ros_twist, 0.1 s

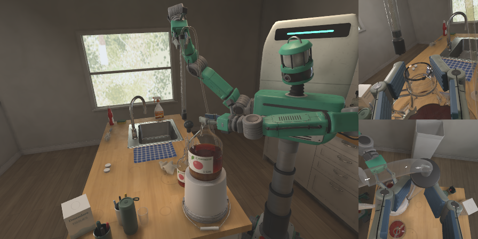R 462 -424 1699, 58 49 -65, 65 -76 1, 21. L 474 -308 1393, -10 -99 -5, -100 10 0, 33. Base. Camera 1195 82 1709, -75 -55 -36, -58 82 -5

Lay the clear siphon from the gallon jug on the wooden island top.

right_twist: {linear: {x: 0.010, y: -0.207, z: -0.139}, angular: {x: -0.01, y: -0.03, z: -0.41}}
right_gripper: {position: 0.000}
left_twist: {linear: {x: 0.000, y: 0.000, z: 0.000}, angular: {x: 0.00, y: 0.00, z: 0.00}}
left_gripper: {position: 0.023}
cmd_vel: {linear: {x: 0.000, y: 0.000}, angular: {z: 0.00}}
